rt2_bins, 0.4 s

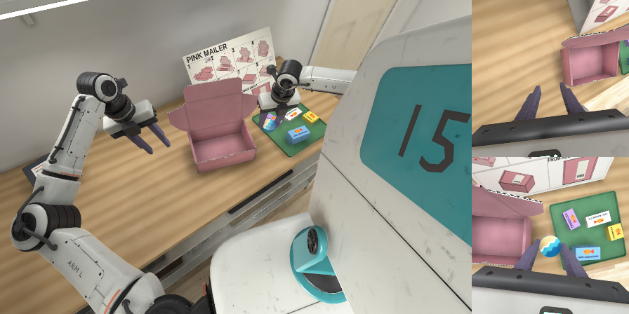R 567 -154 115, 20 -1 -98, -4 -100 0, 55. L 531 253 162, 1 -25 -97, 3 -97 25, 50. Base. Camera 65 147 744, 52 -18 -84, -28 -96 3

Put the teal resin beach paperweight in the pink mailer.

0 130 202 128 127 128 133 164 128 128 128 128 128 128 155 128 128 128
